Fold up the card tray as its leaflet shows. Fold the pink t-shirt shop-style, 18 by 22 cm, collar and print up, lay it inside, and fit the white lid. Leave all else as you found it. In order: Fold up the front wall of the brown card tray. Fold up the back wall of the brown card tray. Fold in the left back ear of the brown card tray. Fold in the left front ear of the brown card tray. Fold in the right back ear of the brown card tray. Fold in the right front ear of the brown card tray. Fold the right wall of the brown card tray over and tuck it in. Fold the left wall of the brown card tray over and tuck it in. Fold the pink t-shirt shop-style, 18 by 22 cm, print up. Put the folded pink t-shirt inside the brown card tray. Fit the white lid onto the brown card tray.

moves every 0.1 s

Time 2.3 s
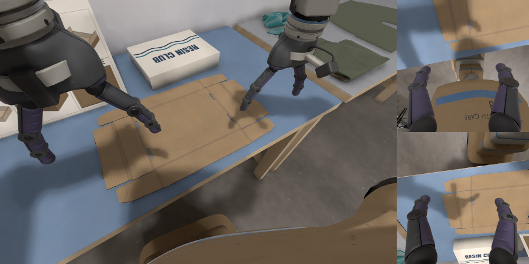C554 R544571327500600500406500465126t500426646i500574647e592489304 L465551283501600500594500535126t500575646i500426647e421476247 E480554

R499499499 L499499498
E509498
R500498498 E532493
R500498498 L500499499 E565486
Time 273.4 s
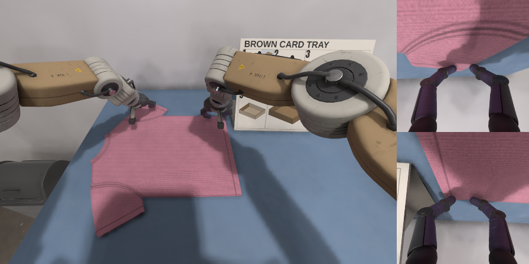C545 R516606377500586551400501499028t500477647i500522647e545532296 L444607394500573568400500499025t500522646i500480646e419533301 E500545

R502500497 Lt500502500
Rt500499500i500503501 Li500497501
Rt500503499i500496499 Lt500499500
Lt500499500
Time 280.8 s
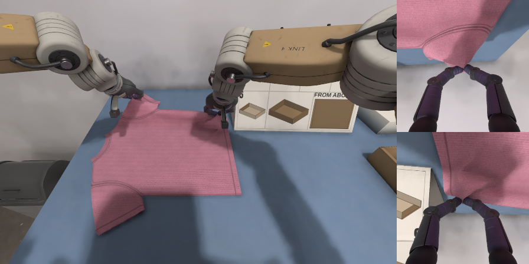C545 R517595368499584554400500498000t500491645i500507644e557519297 L443583375500573568400500499000t500510645i500494644e405514293 E500545

R501496491 L501492484t500486494i500517492
R501496491 L501493483
R501497492 L501494483i500517491
R501497492501500500500 L501495483i500518491
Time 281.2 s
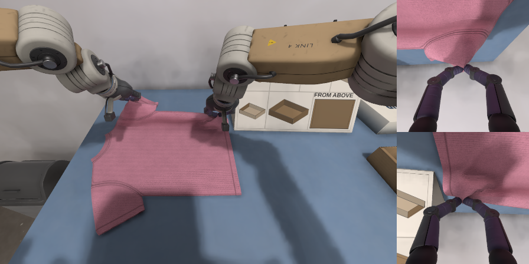C545 R516594365499584555400500498000t500491645i500507644e559518297 L443581368500573568400500499000t500509645i500494645e402511291 E500545

R501498491 L501496483t500486493
R501499491501500500500 L501498482
R502499491 L501499482
R502500491501500500500 L501500483
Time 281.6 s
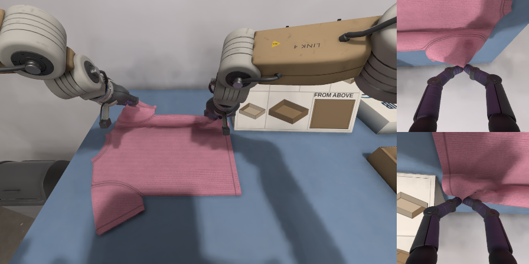C545 R517594362499583556400500499000t500491645i500507644e561517297 L443580361500573568400500499000t500509645i500494645e400510289 E500545

R501500491 L501502483
R500501491 L500503483e499498498
R501501492501500500500 L500504483
R501502492 L501506483
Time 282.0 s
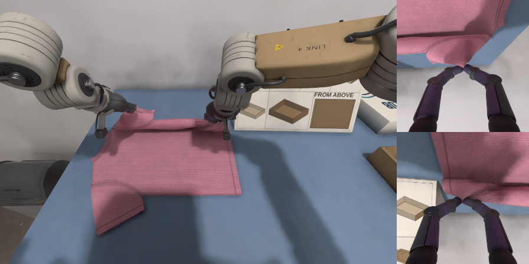C545 R517595358499582557400500498000t500491645i500507644e562516297 L443582354500573568400500499000t500509645i500494645e398509288 E500545

R501503492 L502507484
R501504492501500500500 L501508484
R501504492 L501509484
R501504492501500500500 L501510484
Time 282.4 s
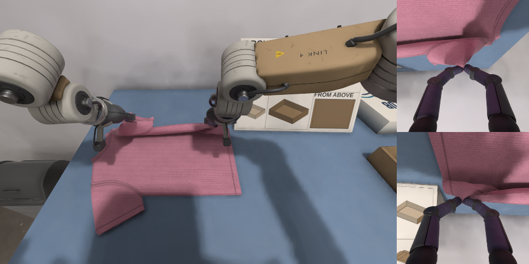C545 R517597356499581558400500498000t500491645i500507644e562517297 L443586348500573568400500499000t500509645i500494645e398510288 E500545

R501504492 L501511485
R501504493 L501509488499500500500
R501502496e498500500 L501505491
R501501497501500500500 L501502494
